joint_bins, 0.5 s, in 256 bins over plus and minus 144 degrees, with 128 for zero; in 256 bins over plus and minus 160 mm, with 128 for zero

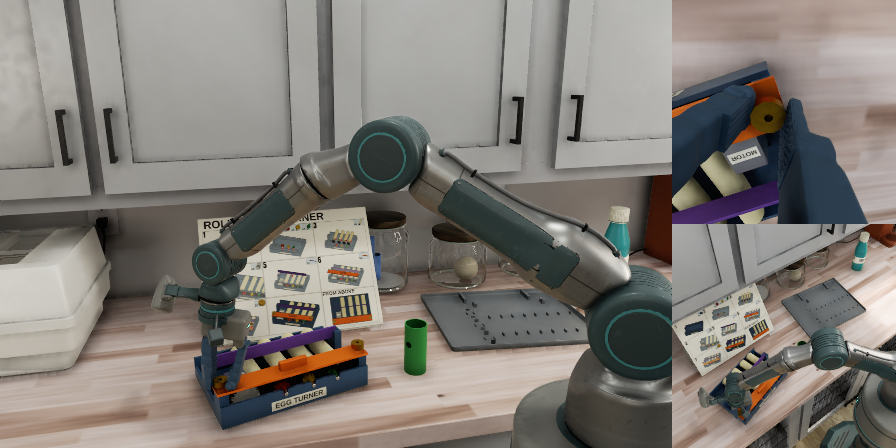R joints -37 52 76 3 45 73, 582 429 93, 7 10 -99, 61 78 13, 26. Torso joints 416. Base. Camera -324 692 648, 83 -50 -26, -52 -85 -2

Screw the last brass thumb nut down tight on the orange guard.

127 128 127 120 130 186 43 128 128 128 128
